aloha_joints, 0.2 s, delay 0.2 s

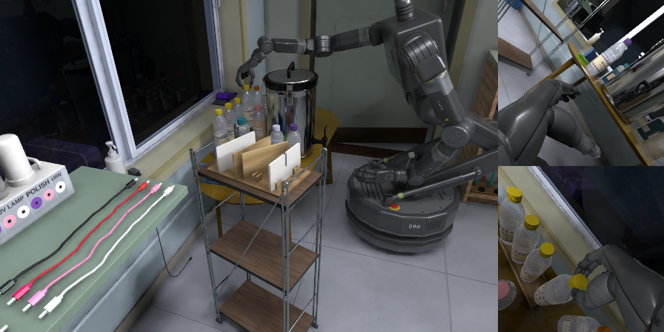R joints 91 21 -57 51 49 -64 20, 786 -201 711, 0 0 -100, 100 9 0, 22, tips 14 29 124, 23 65 125, 6 67 125, -10 43 55, -22 42 50. L joints -16 11 -35 62 32 71 65, 220 108 420, 75 -66 0, -66 -75 0, 96, tips 15 10 124, 21 -104 125, 4 -104 125, -13 -104 122, -28 -103 103. Torso joints 98. Base. Camera 531 1556 1278, 13 -85 -51, -99 -12 -6
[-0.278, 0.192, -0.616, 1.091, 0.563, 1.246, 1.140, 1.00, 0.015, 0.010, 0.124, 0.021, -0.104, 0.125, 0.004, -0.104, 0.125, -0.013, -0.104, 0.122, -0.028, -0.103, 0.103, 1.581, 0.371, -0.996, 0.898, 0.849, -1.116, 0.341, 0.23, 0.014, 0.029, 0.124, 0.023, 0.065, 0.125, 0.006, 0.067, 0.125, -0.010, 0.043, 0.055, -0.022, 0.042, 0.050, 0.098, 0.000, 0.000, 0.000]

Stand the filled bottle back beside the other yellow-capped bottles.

[-0.277, 0.191, -0.616, 1.089, 0.563, 1.247, 1.141, 1.00, 0.014, 0.010, 0.124, 0.021, -0.104, 0.125, 0.004, -0.104, 0.125, -0.013, -0.105, 0.122, -0.028, -0.103, 0.103, 1.545, 0.337, -1.010, 0.865, 0.807, -1.065, 0.359, 0.08, 0.017, 0.058, 0.112, 0.022, 0.053, 0.121, 0.005, 0.049, 0.117, -0.010, 0.042, 0.056, -0.022, 0.042, 0.050, 0.098, 0.000, 0.000, 0.000]
